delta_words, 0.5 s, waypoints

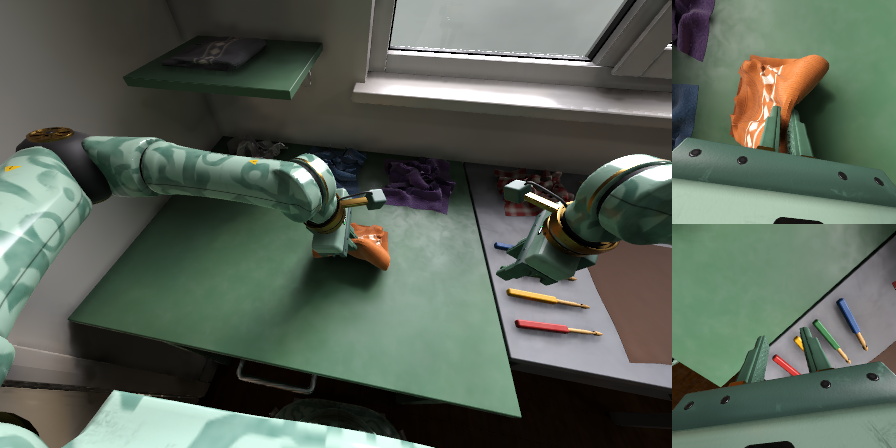R 316 380 206, 3 98 18, 62 -16 77, 41. L 32 411 272, 38 91 19, -13 25 -96, 10. Base. Head 8 52. Camera 1265, 0 79 61, 100 0 0

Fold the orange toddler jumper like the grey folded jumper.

R right 0 tipaway 0 L right 2 up 37 away 20 tipaway 0 close 5 B500500500 E500499
